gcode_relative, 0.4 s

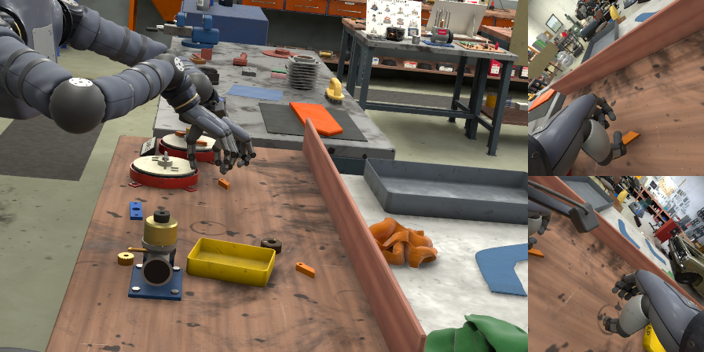R 522 -97 121, 0 -1 -100, 99 17 0, 47, tips 15 16 124, 22 77 126, 3 77 125, -12 78 122, -28 80 109. L 546 142 46, 0 0 -100, -85 -53 0, 11, tips 17 -29 106, 18 -66 108, 6 -43 74, -10 -40 66, -21 -39 60. Camera 750 -1790 635, -6 95 -29, 99 10 11

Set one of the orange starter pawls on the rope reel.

T1 G91 G1 X52.4 Y-85.3 Z8.2 A0.5 B0.1 C-0.4 S46.6
T2 G91 G1 X-6.2 Y-9.2 Z-17.9 A0.0 B-0.2 C3.2 S11.3
